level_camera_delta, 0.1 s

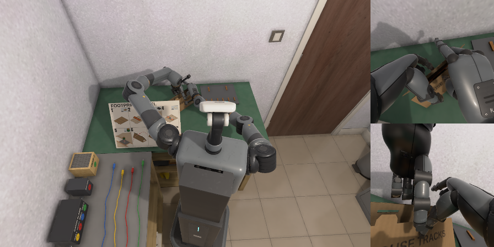R -19 1066 1145, -45 65 61, 1 -69 73, 75, tips 16 -18 118, 29 104 124, 6 44 75, -13 40 66. L -48 1070 1088, 33 93 -16, 48 -31 -82, 48, tips 17 -2 124, 28 -90 125, 6 -44 75, -13 -40 67. Base. Camera 2026, -1 79 61, 100 2 0

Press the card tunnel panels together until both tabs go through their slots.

R499501500500500500499t501501500i500502500m500500500r500500501 L503501498500500500501t500499499i500501500m500500500r500500500 B500500500
